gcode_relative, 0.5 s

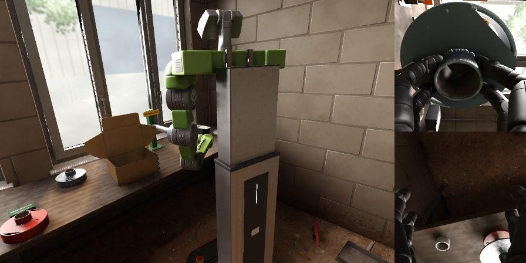R 452 -692 195, 0 0 -100, 0 100 0, 126, tips 18 -74 147, 18 74 147, -18 74 147, -18 -74 147. L 578 -18 201, 97 26 0, 0 0 100, 38, tips 20 24 145, 18 -30 146, -18 -28 146, -18 25 146. Base. Camera -725 581 654, 83 -47 -29, -50 -86 -5

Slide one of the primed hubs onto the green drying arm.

T2 G91 G1 X67.7 Y17.7 Z-0.3 A0.0 B0.0 C0.0 S23.4
